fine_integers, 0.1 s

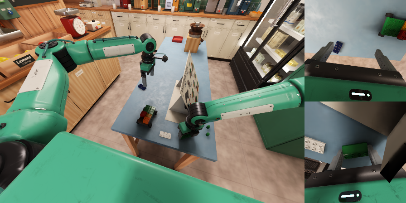R 401 -88 19, -1 0 -100, 55 -83 0, 62. L 621 201 172, 0 0 -100, -100 6 0, 110. Base. Head 17 50. Camera 129 24 574, 61 19 -77, 30 -95 0
40058,-8754,1936,30052,9062,-119,6233,62083,20056,17181,-21535,22870,50,11000,0,0,0,3015,8683

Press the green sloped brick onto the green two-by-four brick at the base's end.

40062,-8749,3166,30053,9063,-116,5132,62077,20048,17191,-21541,22861,64,11000,-1,2,3,3008,8681
